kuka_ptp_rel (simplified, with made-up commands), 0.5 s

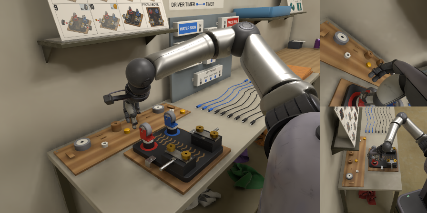R joints 140 52 47 117 -102 -83 101, 487 -220 121, 0 0 -100, 72 -69 0, 32, tips 13 18 104, 20 62 105, 5 62 105, -8 34 55. Torso joints 703. Base. Camera 154 268 426, 40 -82 -40, -91 -42 -5

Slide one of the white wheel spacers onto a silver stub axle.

PTP_REL {A1 -16.70, A2 -5.05, A3 3.28, A4 -24.33, A5 6.15, A6 28.04, A7 -39.65}
GRIP(31.6)
SET_thumb({thumb_x 0.1, thumb_y -1.3, thumb_z 0.1})
SET_index({index_x -0.4, index_y -2.5, index_z 0.0})
SET_middle({middle_x 0.0, middle_y -1.6, middle_z -0.5})
SET_base({forward 0.3, left 0.0, turn_left 0.01})
